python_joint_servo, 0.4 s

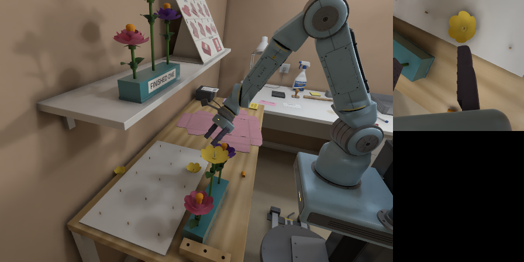R joints -19 28 -22 127 90 47 47, 543 102 136, 47 50 -73, 55 -81 -21, 65. Torso joints 480. Base. Camera 390 753 535, 25 -83 -50, -95 -32 6
arm.servo_j([-0.323, 0.497, -0.386, 2.223, 1.573, 0.822, 0.827])
arm.gripper.move(0.065)
torso.move(0.480)
base.move(0.000, 0.000, 0.000)

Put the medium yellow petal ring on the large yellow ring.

arm.servo_j([-0.321, 0.688, -0.364, 2.157, 1.761, 0.902, 0.389])
